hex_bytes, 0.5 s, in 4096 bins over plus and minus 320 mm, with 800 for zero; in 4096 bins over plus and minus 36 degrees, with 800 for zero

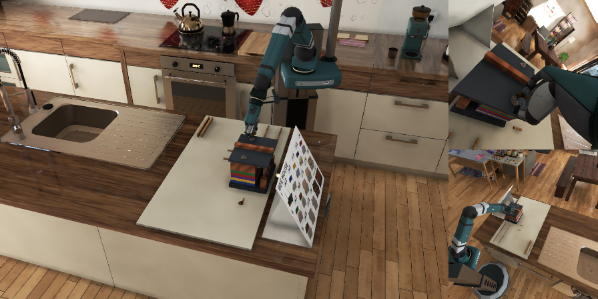R 101 1039 1516, -2 100 -4, -51 -4 -86, 3, tips 18 33 106, 18 58 108, 7 45 63. Base. Camera 1227, -1 59 81, 100 2 0

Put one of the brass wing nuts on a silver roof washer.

8068078187AF84482AFFF800800800800800800800800800800800800
